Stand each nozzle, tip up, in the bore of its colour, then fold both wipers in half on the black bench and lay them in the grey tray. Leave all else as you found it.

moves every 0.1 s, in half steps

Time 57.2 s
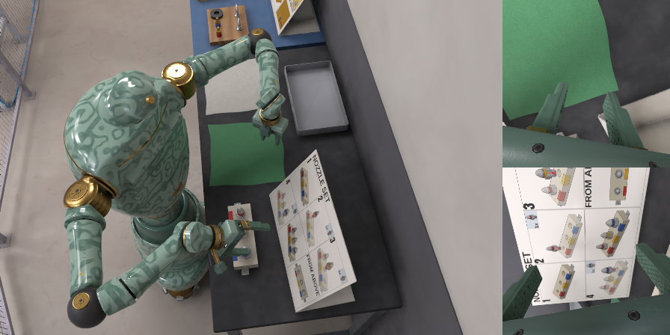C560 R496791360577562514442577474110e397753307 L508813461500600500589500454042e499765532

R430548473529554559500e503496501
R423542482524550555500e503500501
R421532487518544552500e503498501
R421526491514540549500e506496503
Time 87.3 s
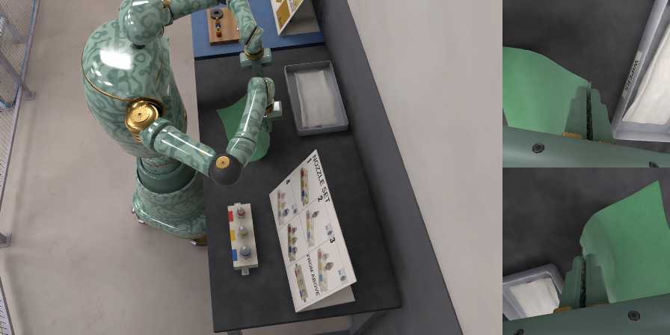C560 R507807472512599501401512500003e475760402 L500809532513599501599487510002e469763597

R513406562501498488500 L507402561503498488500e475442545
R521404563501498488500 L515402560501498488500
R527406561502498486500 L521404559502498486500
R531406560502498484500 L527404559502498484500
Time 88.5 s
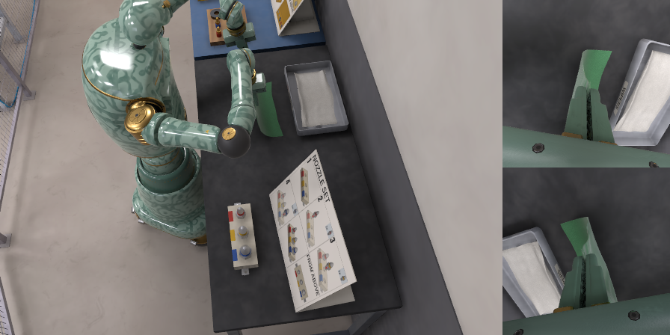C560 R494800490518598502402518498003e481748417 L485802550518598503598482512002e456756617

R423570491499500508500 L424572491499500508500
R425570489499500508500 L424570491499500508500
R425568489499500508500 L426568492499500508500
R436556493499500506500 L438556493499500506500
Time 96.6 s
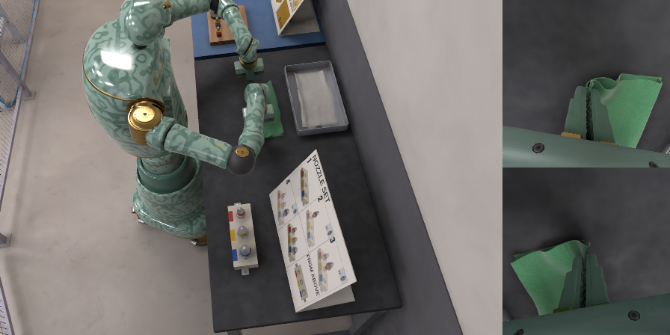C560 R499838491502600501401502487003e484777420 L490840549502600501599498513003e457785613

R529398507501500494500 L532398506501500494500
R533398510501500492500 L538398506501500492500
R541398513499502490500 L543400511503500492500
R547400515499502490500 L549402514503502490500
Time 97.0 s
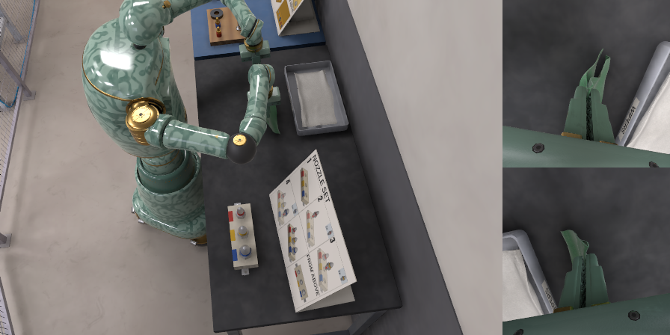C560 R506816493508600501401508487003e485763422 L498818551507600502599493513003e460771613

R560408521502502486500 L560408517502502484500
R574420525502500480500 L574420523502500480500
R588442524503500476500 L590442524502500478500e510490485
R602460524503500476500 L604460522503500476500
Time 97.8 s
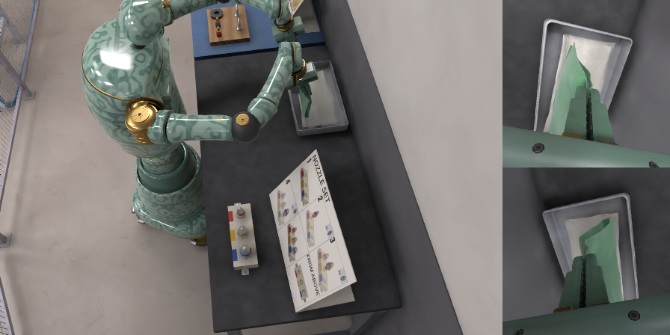C560 R546799502536593504408537489003e488758437 L539802560536593505592463512003e466767604

R615506515503500474500 L617504515503500474500
R617506515503500474500 L617506515503500474500
R615506517503500474500 L615506515503500474500
R607514516503500476500 L607512514503500476500
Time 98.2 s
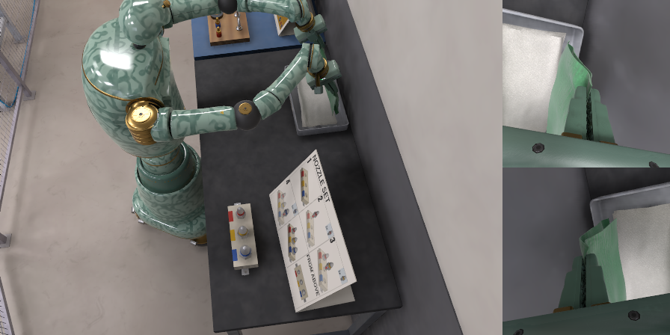C560 R570801505551586506415551490003e489763451 L563803563550586507586449511003e471770592

R573546510 L573544510
R532578504 L532578506
R488588499500500504500 L488590499500500504500
R457582493499500512500 L456582495499500510500
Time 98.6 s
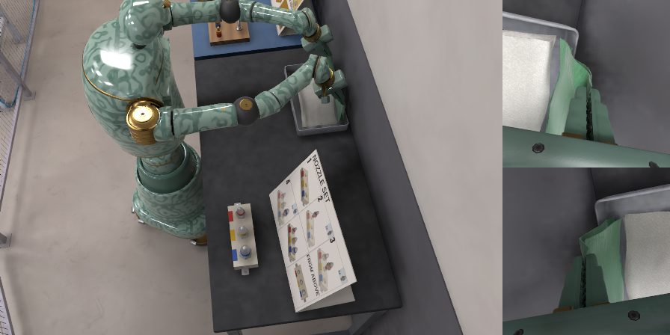C560 R576814506552585506416553490003e488769460 L568816564552585507585448511003e472775585

R439568491498500514500 L438568493498500514500
R433562490498500516500e502528448 L430562492498500516500
R431560490498500518500e501522454 L430560492498500518500e482526536
R431562490498500518500 L430560494498500518500
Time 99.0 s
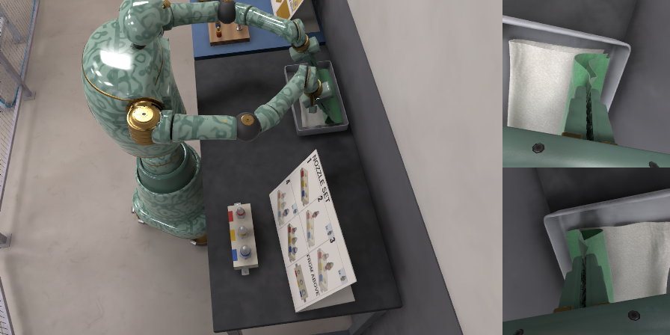C560 R561829504542591505410542489003e488776450 L553831562541591506590458511003e468783593

R429560490498500518500 L430560494498500518500
R433556490498500518500 L432556492498500518500
R445548492498500516500 L444546494498500516500
R458536493499500512513 L460534495499500512513
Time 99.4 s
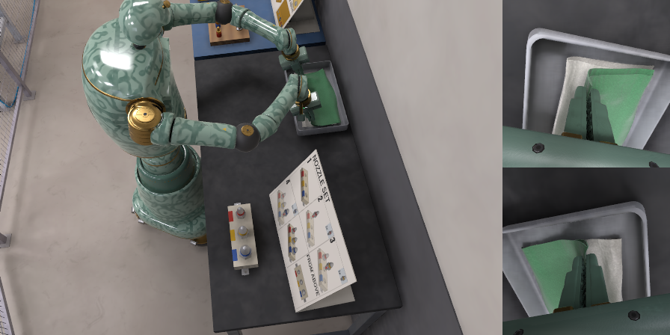C560 R549840502532595504406532489005e487781443 L541842561531595505594468512003e465788599

R474518495 L474520497
R484506498500500502512 L484508498500500502514
R490500499 L490498499
R492500499 L494498499
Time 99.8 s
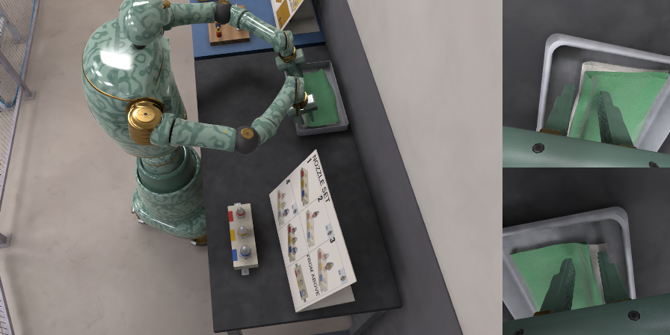C560 R546841502530595504405530489028e487783441 L538843561530595505595470512028e463790600

L496498500
R498498500
hold
hold
R498482500 L500482500
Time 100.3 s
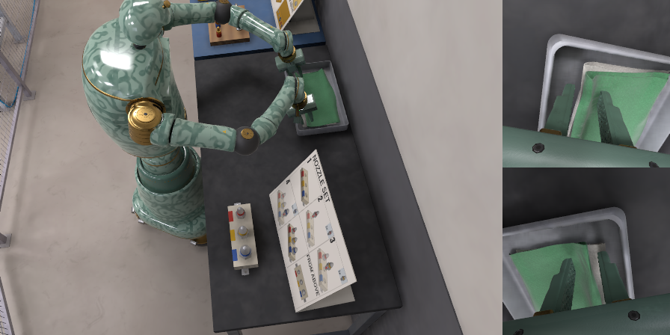C560 R545841502530595504405530489028e487782441 L538843561530595505595470512028e463790600

R498464500 L500464500
R498436498 L498436502
R496416498500500502538 L494416503500500502538
R487404486500500504500 L483404512500502504500
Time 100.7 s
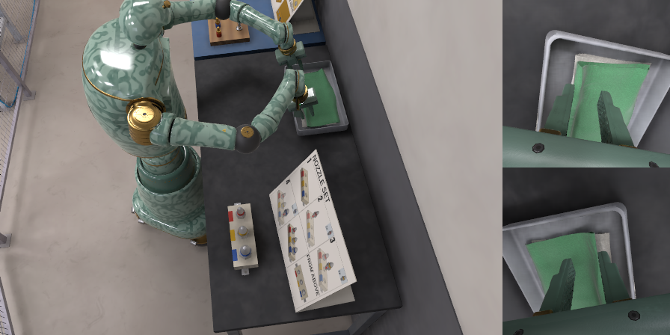C560 R545829501530595504405530489042e488776439 L538832561530595504595470512042e464784602

R475408473499500506500 L469408523499502508500
R461418455497500510500 L452418537499500510500
R450434444496500514500 L436432547498500514500
R445444437498500516500 L431444555498500516500
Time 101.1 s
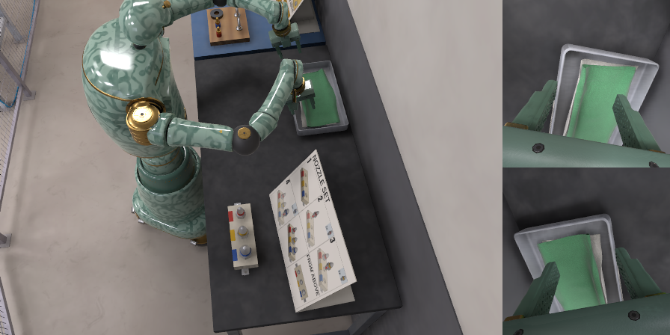C560 R538812493524597503404524488066e487766430 L529814568524597503596476512066e461774611

R447452440498500516500 L434452553498500516500
R457464451498500514500 L447464540499500512500
R470476466499498510500 L463474528499500510500
R486488484 L480488514
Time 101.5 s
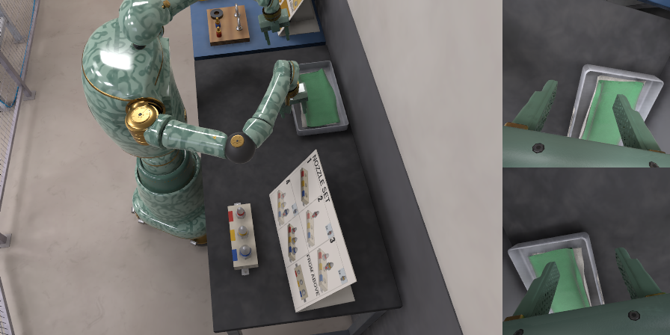C560 R529804483516599502402516487066e484761420 L518806576516599502598484512066e455768619

R495496493
hold
hold
hold
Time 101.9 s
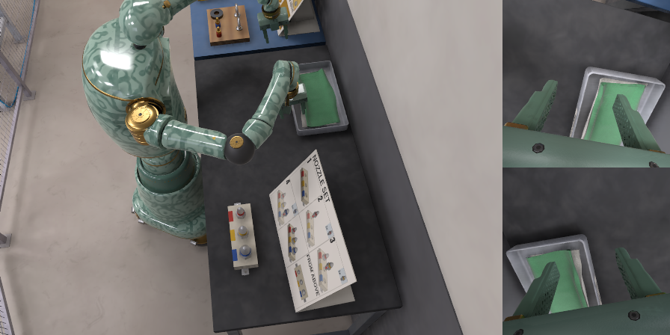C560 R528804482515599502402515487066e484760419 L517806577514599502598485512066e454767620

hold
hold
hold
hold
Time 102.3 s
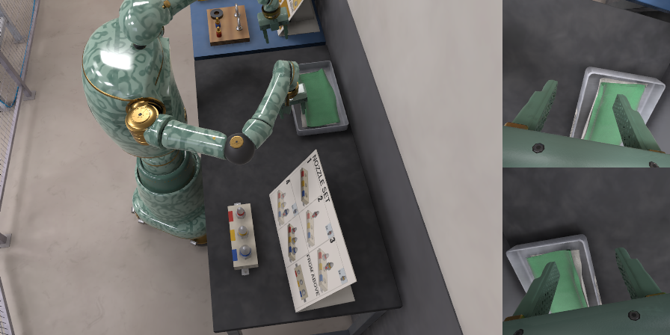C560 R528804482515599502402515487066e484760419 L517806577514599502598486512066e454767620

hold
hold
hold
hold
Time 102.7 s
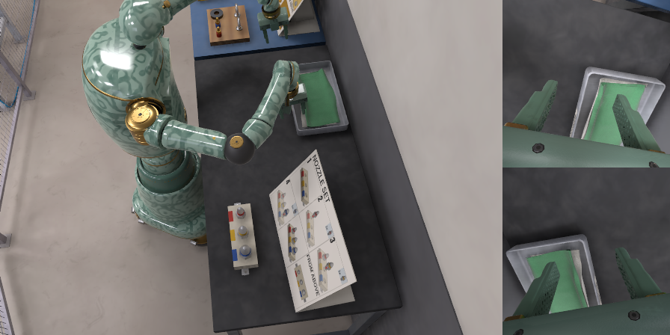C560 R528804482515599502402515487066e484760419 L517806577514599502598486512066e454767620

done
